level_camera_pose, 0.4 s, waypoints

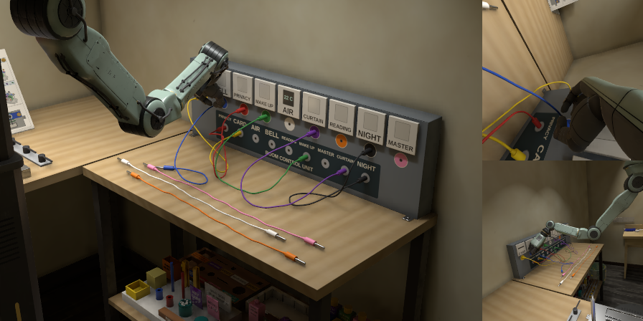R -86 671 2021, 40 83 39, -70 0 72, 2, tips 23 41 129, 26 70 130, 8 53 86, -14 49 76. Camera 1620, 0 39 92, 100 0 0
R478668755540583539430500572002t500500500i500500500m500500500r500500500

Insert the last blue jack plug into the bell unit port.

R471662744534591524443500582012t499493500i498509501m500500503r500500503
